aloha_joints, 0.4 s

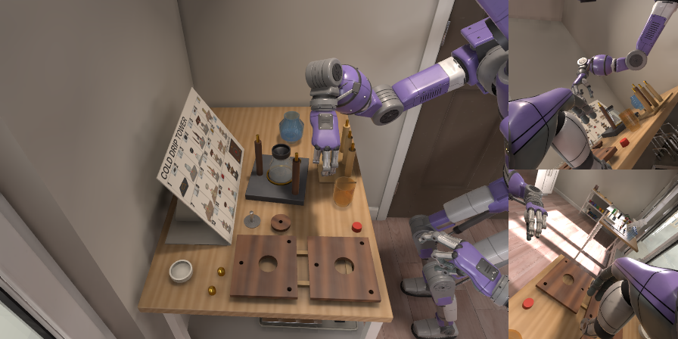R joints 93 -10 -25 74 54 -104 -40, 540 111 222, 3 2 -100, -2 100 2, 36, tips 15 21 124, 24 72 125, 6 73 125, -10 40 66. L joints -15 19 43 121 129 -65 -88, 294 283 95, 58 -53 -62, -46 42 -78, 73, tips 15 -3 125, 24 -91 126, 6 -90 125, -10 -40 66. Torso joints 363. Base. Camera 644 781 827, 9 -73 -68, -100 -7 -5
[-0.266, 0.337, 0.750, 2.119, 2.254, -1.128, -1.535, 0.76, 0.015, -0.003, 0.125, 0.024, -0.091, 0.126, 0.006, -0.090, 0.125, -0.010, -0.040, 0.066, 1.621, -0.170, -0.438, 1.287, 0.945, -1.815, -0.698, 0.38, 0.015, 0.021, 0.124, 0.024, 0.072, 0.125, 0.006, 0.073, 0.125, -0.010, 0.040, 0.066, 0.363, 0.000, 0.000, 0.000]

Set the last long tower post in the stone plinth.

[-0.266, 0.337, 0.750, 2.120, 2.255, -1.128, -1.534, 0.76, 0.015, -0.003, 0.125, 0.024, -0.091, 0.126, 0.006, -0.090, 0.125, -0.010, -0.040, 0.066, 1.570, 0.076, -0.538, 1.580, 1.035, -1.752, -0.349, 0.38, 0.015, 0.021, 0.124, 0.024, 0.072, 0.125, 0.006, 0.073, 0.125, -0.010, 0.041, 0.065, 0.362, 0.000, 0.000, 0.000]
